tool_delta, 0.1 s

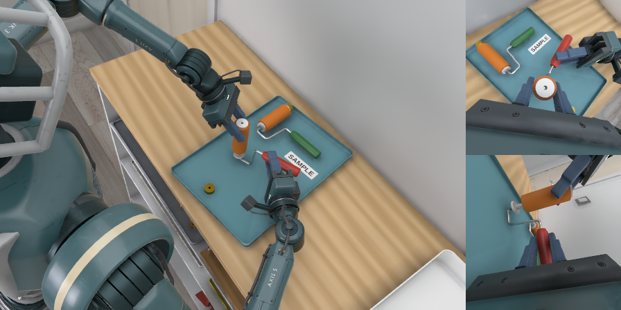R 143 831 594, -13 6 99, 4 -100 6, 24. L 68 782 647, 56 82 -14, -25 1 -97, 37. Base. Camera 908, 5 81 59, 100 -6 0

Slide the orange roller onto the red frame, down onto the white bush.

R500500500500500500477 L492500511500500500492 B500500500
